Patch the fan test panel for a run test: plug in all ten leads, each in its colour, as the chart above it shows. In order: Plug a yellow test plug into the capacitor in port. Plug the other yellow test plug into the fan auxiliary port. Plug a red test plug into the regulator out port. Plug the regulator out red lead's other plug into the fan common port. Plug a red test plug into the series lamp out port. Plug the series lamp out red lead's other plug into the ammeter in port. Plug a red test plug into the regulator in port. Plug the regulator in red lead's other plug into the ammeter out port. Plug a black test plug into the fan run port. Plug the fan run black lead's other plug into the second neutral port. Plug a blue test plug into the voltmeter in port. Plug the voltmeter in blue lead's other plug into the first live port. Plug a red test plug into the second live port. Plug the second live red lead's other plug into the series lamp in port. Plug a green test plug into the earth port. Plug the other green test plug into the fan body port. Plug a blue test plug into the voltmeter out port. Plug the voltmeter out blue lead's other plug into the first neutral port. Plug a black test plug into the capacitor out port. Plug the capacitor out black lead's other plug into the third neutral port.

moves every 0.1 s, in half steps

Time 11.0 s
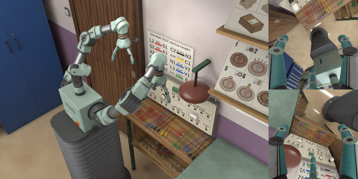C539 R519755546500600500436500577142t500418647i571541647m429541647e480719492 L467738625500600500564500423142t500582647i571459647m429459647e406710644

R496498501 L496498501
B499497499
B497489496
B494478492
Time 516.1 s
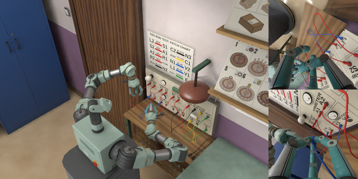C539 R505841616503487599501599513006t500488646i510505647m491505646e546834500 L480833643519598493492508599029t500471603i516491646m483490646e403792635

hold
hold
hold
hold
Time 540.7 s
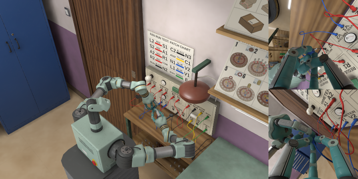C539 R514842603466482592504598521006t500490646i511506646m491505646e554815492 L511839608536593511493491599019t500472601i514495646m490499644e427796631

Li508495499m492495499
Lt500500498i504497500m492494500
Li499499501m497495502
Li497500501m501497503
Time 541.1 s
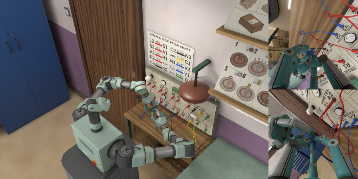C539 R514842603466482592504598521006t500490646i511506646m491505646e554815492 L511838608536593511493491599032t500472601i520490646m481492644e427796631

Li497500501
Lt500500501m502499502
hold
Lt500500502i499500500
Lm501500500
L499498498
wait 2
L495486507
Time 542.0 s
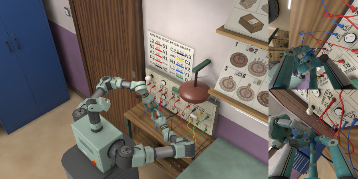C539 R514842603466482592504598521006t500490646i511506646m491505646e554815492 L511838608536593511493491599029t500471603i517490647m483491647e427796631

R499498498 L489474515500504500500
R499502498497508500500 L478460526500514503500
R500510497494518502500 L466454534497528505500
R500522497489534506500 L456462534495548509500
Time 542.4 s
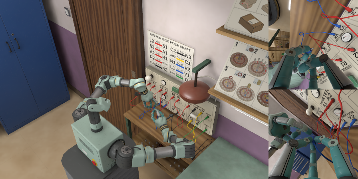C539 R515842603468483593504598520006t500490646i511506646m491505646e554816491 L509835611536593509498491600029t500472603i517490647m483490647e424793632

R501534494485550507500e485572482 L450472531493566514500
R501542494484566508500e473598486 L445486525491580518500
R502550493481576508500e457614502 L444494520491586518500
R502558493481586508500e439628527 L443498519493590519500
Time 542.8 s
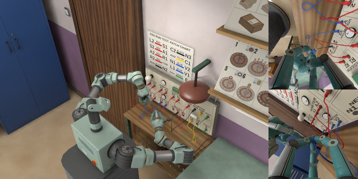C539 R516847603497488599504599512006t500490646i511506646m491505646e552827489 L502832615529596494534496594029t500471603i517491647m483490647e418790634

R503564495481594508500t500518490i478487484m522488485 L442498517495594522500
R503566497484600508500t500520488i475485481m524486482 L440500519498598523500
R504566499485604510500t500522487i473484479m527485479 L439498517501600523500
R514560507489598509500 L439498517504600523500
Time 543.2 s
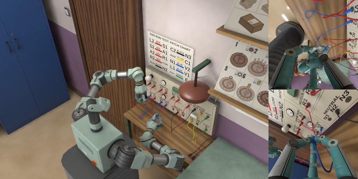C539 R518857603543496590503600503005t500490646i511506646m491505646e537849496 L492832618512598482574504567029t500472603i517490647m483490647e416785634

R527550520494584508500 L439498514506600523500
R546540537497562505500 L438500513509600524500
R565528553498538504500e448500569 L439500511512600521500
R578520565t500521486m527484478 L439500511514600520500
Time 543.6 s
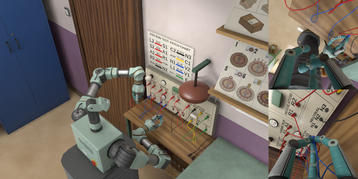C539 R524864607573501569500600499005t500490646i511506646m491505646e519861507 L483833620491598485597512523029t500472603i517491647m483490647e418778632

R583514572t500519488i475486482m525485481 L439500511517600517500
R576510567t500515491i480488487m520488486 L438500510518598516500
R563508557t500517490i477487484m523487483 L438500510519596513500
R545502538t500519488i475485482m525485481 L445498509517584512500
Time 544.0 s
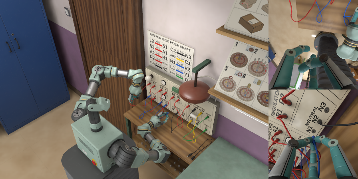C539 R536867617575502566499600499006t500490646i511506646m491505646e520855515 L473833623480598501595520475029t500471603i517491647m483490647e415770631

R526500522500500500500t500522486i473484479m527484478 L455498506515566508500
Rt500516491i479488486m521488485 L471498503509544505500
Rt500515491i480488486m520488486 L484498500505526503500
hold
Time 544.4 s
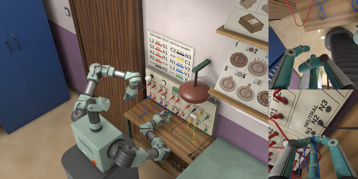C539 R539867620575502566499600499006t500490646i511506646m491505646e520853517 L468833624479597513583525450029t500472603i517491647m483490647e412767630

hold
hold
hold
hold
hold
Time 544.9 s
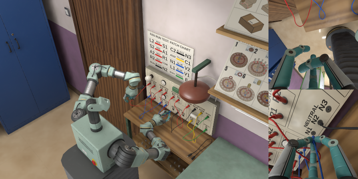C539 R539867620575502566499600499006t500490646i511506646m491505646e520853517 L468833625478597514582526448029t500471603i517491647m483490647e412767630

L501496494
R501496494
hold
hold
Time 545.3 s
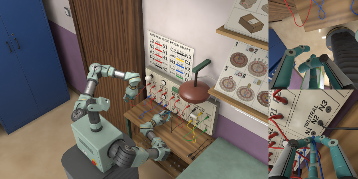C539 R539867620575502566499600499006t500490646i511506646m491505646e520853517 L468833624478597514582526448029t500471603i517491647m483490647e412767630

hold
hold
R504498502
R509498508
R516498516498500501500
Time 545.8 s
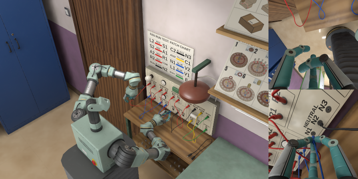C539 R540867621575502566499600499006t500490646i511506646m491505646e520853517 L468833624478597514582526448029t500472603i517491647m483490647e412766630

R519498520
R522498521
R522498521
R521496519
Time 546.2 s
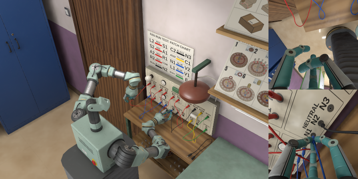C539 R543868624575503566499600498006t500490646i511506646m491505646e520851519 L468833624478597514582526448029t500471603i517491647m483490647e412766630

R521496516
R521496516t500517491i479488486m521488485
R523496515t500519489i476486483m524486482
R519496513t500521487i474485480m526485479
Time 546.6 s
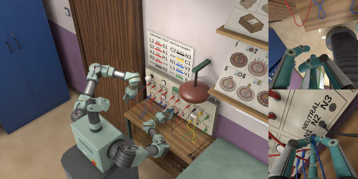C539 R545867626575503566499600498005t500490646i511506646m491505646e519849521 L467833624478597514582526448029t500472603i517491647m483490647e412767630

R517496512t500522486i473484479m527484478 L502498499
hold
hold
hold
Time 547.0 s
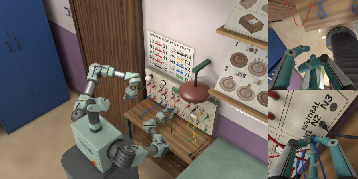C539 R546867627575503566499600498005t500490645i511506646m492505645e519849522 L468833624478597514582526448029t500471603i517491647m483490647e412767630

hold
R506496501
R502496496 L502498499
R501496494
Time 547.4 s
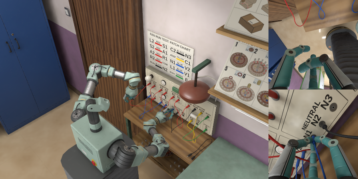C539 R546867627575503566499600498005t500490646i511506646m492505646e519849522 L468833624478597514582526448029t500471603i517491647m483490647e412767630

R498496494
R498496494
hold
hold
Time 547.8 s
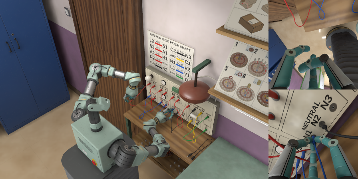C539 R546867627575503566499600498005t500490646i511506646m491505646e519849522 L468833624478597514582526448029t500472603i517491647m483490647e412766630

Rt500516491i479488486m521488485
Rt500515492i480489487m520488487
hold
Rm520488486
hold
Rt500513493i483490489m517490488 L501496494502502499500
Rt500501497i494497495m505497495 L502496493502510499500
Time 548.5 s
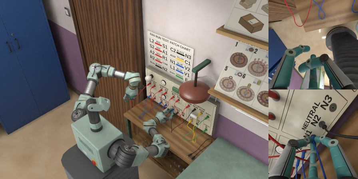C539 R545867627575503566498600498006t500489646i511506646m491505646e519849521 L468833624478597514581526448029t500472603i517491647m483490647e412766630

Rt500487500i508505500m490506500 L505496488502524496500
R500496497t500483501i513508501m485509501 L510498484501540494500e501506502
Rt500484501i514508501m484510501 L513498479499554493500e497506503
R502498499t500493501i508505501m491505501 L516498476498562494500e497506503
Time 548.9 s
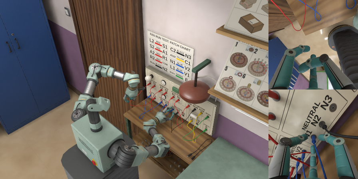C539 R545867626575503566499600498038t500472646i523513646m477514646e519849521 L469833622484597518570524433029t500471603i517490647m483490647e412766630

R499498496i503502500m497502500e502494506 L518498475495568494500
R491496489 L520496473493570495500
R475494474 L520496473490570498500
R457488458 L520496473484570500500
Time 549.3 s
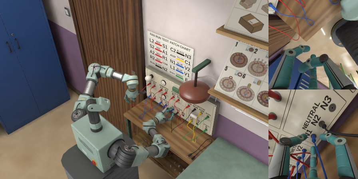C539 R544867625575503566498600498041t500472647i525514646m475514647e520849521 L473833619493598518543520412029t500472603i517490647m483490647e411767631

R439478439500494500500 L521496475481570503500
R426462424501486502500 L521496475476570502500
R425438422503468500500 L522498476473570505500
R432416424503448500500e601460406 L522498476468570506500
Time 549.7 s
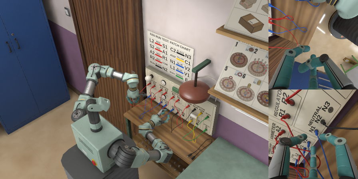C539 R533862615569503572498600498041t500472647i525514646m475514646e524854512 L476833616496600508509508401029t500471603i517490647m483490647e411767631

R444398432503426497500 L522498476467570507500
R453388440503412497500 L522498476464570507500
R458384444503404497500 L523498478462568508500
R459384448504402499500 L522498479462566508500
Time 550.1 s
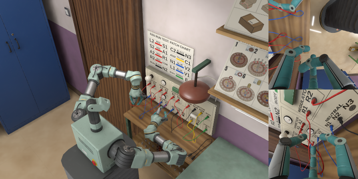C539 R525846608534501594500600499041t500472647i525515646m475514646e543839497 L479833612493599492474490404029t500472603i517490647m483490647e414769631

R465396454502412499500 L519498482465560505500
R471418462502428499500 L513498484471548503500
R480444473499450498500 L508498488480534501500
R486466483499470498500 L504498492487520500500
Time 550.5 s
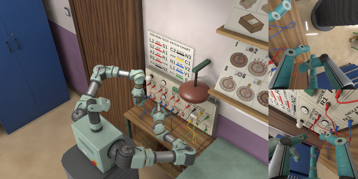C539 R520834602499500600500600500041t500472647i525515646m475514646e555821484 L481833610487597480452476416029t500471603i517490647m483490647e418770630

hold
hold
R499496498
hold
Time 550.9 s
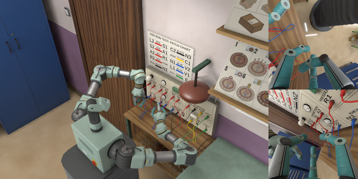C539 R520833602494500600500600500041t500472647i525515646m475514646e556819482 L482833609487597478449474418029t500471603i517490647m483490647e419771630

hold
hold
hold
R497498500 L497498500
